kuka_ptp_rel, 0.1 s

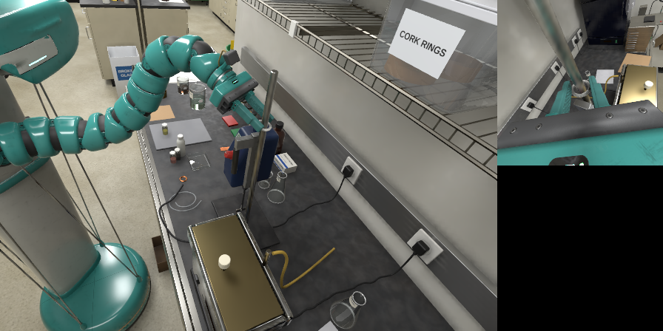R joints -70 29 18 17 -41 -33 24, 738 142 1437, 88 -21 -42, -26 -96 -6, 32. Torso joints 771. Camera 857 -380 1785, -19 71 -68, 93 36 12

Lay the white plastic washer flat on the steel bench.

PTP_REL {A1 0.24, A2 -0.20, A3 0.12, A4 0.48, A5 0.94, A6 0.23, A7 -2.62}
GRIP(27.5)
